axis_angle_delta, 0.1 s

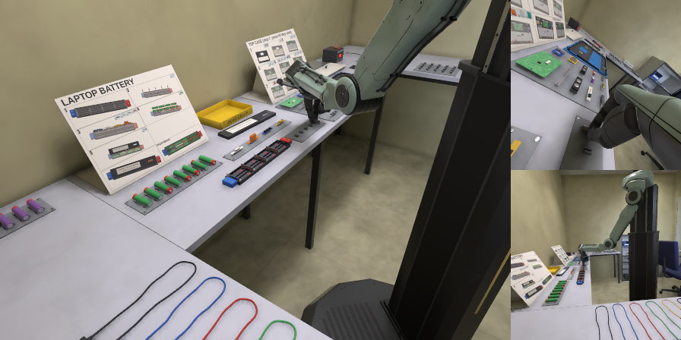R 80 -644 788, -9 -6 -99, -82 -56 10, 0, tips 19 46 149, 22 63 150, 8 53 90, -13 48 80. Base. Camera 509 555 1334, -13 -84 -54, -99 16 -2

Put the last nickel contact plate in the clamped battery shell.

position: 0.0 0.0 -0.1; rotation: 0.91 -0.42 0.06 0.1; thumb: 0.2 1.6 -0.6; index: 0.3 -1.6 -0.6; middle: 0.0 -0.1 -0.4; ring: 0.0 0.0 -0.4
base: 0.0 0.0 0.0
